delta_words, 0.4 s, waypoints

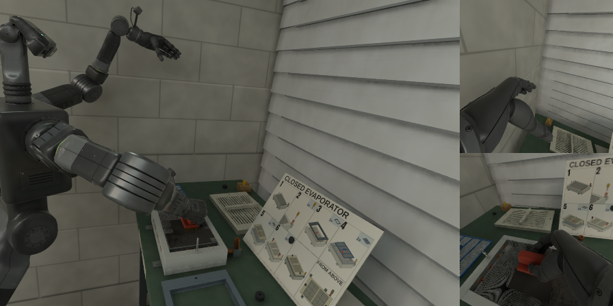R -91 504 911, -24 75 61, 93 0 37, 18, tips 15 30 124, 23 63 125, 6 63 125, -10 42 56, -22 41 51. L -263 -39 1288, 72 67 -16, -43 26 -86, 96, tips 15 12 123, 21 -106 124, 4 -106 125, -13 -107 122, -28 -104 102. Base. Camera 609, 3 27 96, 99 -10 0

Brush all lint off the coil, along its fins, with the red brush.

R left 50 down 1 near 19 tipaway 0 close 15t501524491i498487496m500489496r500500500l501499501 L left 2 up 1 near 1 tipaway 0 B500500500
